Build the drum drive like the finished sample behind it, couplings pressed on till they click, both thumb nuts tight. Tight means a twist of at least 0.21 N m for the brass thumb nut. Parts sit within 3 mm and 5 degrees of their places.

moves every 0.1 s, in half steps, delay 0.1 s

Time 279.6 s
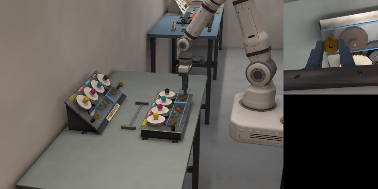C524 R550685681500600500469500405027e600553653

hold
R500500500500484500500
R500498500500444500500
R500498500500408500500
R500500500500394500500
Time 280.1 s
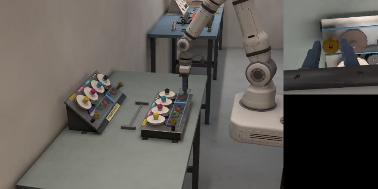C524 R550685681500600500496500400036e600553653

R500500500500394500500
R500500500500394500500
R500500500500394500500
R500500500500392500500
R500500500500392500500
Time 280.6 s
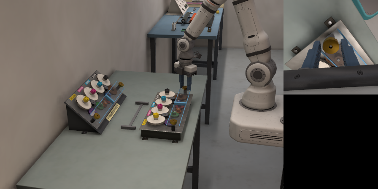C524 R550686681500600501580501441036e600553653

R500500500499394498500
R500498500499394498500
R500500500498392501500
R500500500498392501500
R501500502500394500500
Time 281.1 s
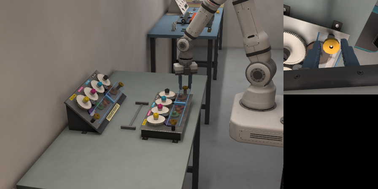C524 R550686681500600500594500535036e600553653

R500500500500394500500
R500500500500394500500
R500498500500394500500
R500498500500392500500
R500500500500392500500
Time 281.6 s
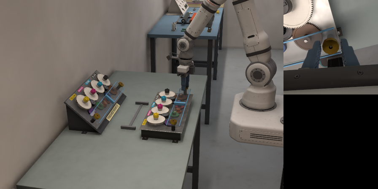C524 R550685681500600500524500597036e600553653

R500500500500394500500
R500500500500394500500
R500500500500392500500
R500500500500392500500
R500500500500394500500
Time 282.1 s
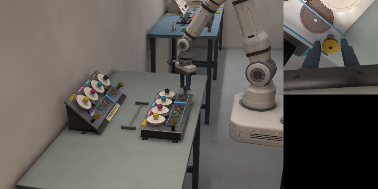C524 R550686681500600500432500574036e600553653

R502500499500394500500
R502500499500394500500
R500500500500392500500
R500500500500392500500
R500498500498410501500
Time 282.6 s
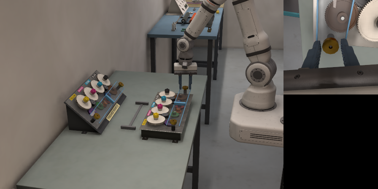C524 R550686681500600500401500484036e600553653

R500498500498450501500
R501500502500484500500
hold
R500500500500500500464
hold
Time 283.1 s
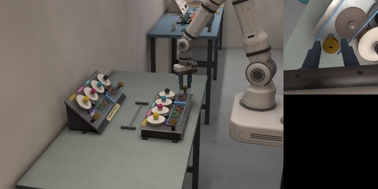C524 R550686681500600500411500454036e600553653

hold
hold
hold
hold
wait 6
R500500500500544500500
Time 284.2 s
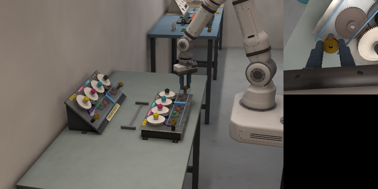C524 R550686681500600500411500454027e600553653

R500500500500588500500
R500500500500608500500
R500500500500608500500
R500500500500608500500
R499500498500608500500
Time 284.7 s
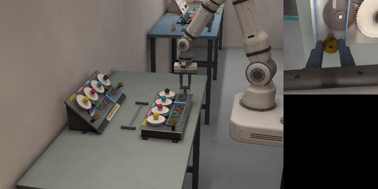C524 R550686681500600500405500532027e600553653

R499500498500608500500
R499500498500608500500
R497500499500608500500
R498500501500608500500
R498500501500608500500
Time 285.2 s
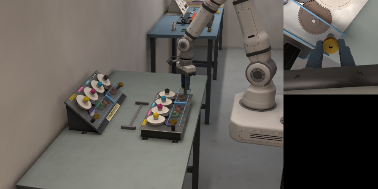C524 R551686681499600500475500597027e600553653

R498500501499608498500
R498500501499608498500
R498500501500608500500
R498500501500608500500
R498500501500608500500
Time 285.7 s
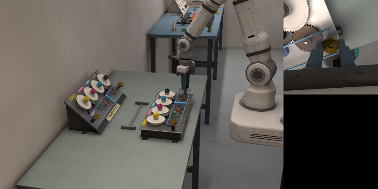C524 R551686681500600500567500574027e600553653

R498500501500606500500
R498500501500606500500
R499500503500608500500
R499500503500608500500
R499500503500608500500
